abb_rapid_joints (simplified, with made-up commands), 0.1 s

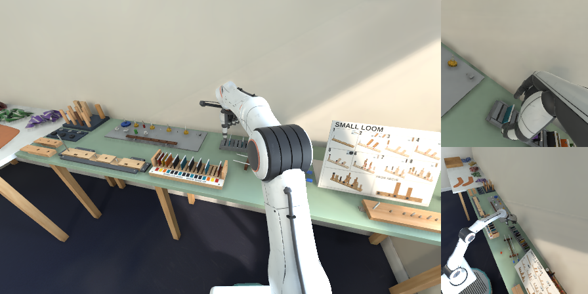R joints -11 34 68 -33 51 19, 829 112 119, 2 1 -100, 98 -21 2, 51, tips 21 17 177, 21 116 178, 9 62 105, -14 57 93, -30 55 84. Torso joints 364. Camera 28 156 643, 78 -1 -62, -1 -100 0
MoveAbsJ [-10.5,33.8,68.4,-32.6,50.7,19.3], v10, fine, tool0;
g_MoveTo 50.9;
Set_thumb [21.3,16.6,176.6];
Set_index [21.3,116.0,178.2];
Set_middle [9.2,61.6,105.0];
Set_ring [-13.7,57.3,93.4];
Set_little [-30.0,55.2,84.4];
Set_torso [364.4];

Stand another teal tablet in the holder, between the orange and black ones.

MoveAbsJ [-8.8,35.5,67.9,-31.8,48.9,18.3], v200, fine, tool0;
Set_thumb [21.3,16.7,176.6];
Set_index [21.3,115.5,178.2];
Set_middle [9.2,61.7,104.5];
Set_ring [-13.8,57.5,92.7];
Set_little [-29.9,55.4,83.8];
